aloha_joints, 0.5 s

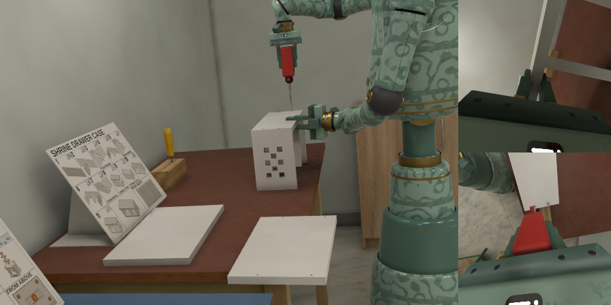R joints 78 64 -75 115 125 -116 2, 394 -307 1173, 0 1 -100, 100 -7 0, 42. L joints 18 2 -81 75 -62 -69 35, 393 -100 991, 95 -31 0, 0 1 -100, 17. Torso joints 506. Base. Camera 301 1728 1297, 16 -96 -21, -98 -14 -11
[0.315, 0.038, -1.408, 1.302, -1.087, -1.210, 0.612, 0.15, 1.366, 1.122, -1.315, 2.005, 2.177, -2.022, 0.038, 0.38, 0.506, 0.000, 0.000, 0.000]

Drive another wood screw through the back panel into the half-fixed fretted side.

[0.311, 0.032, -1.408, 1.283, -1.067, -1.206, 0.581, 0.00, 1.331, 1.119, -1.320, 1.989, 2.134, -1.996, 0.015, 0.29, 0.505, 0.000, 0.000, 0.000]
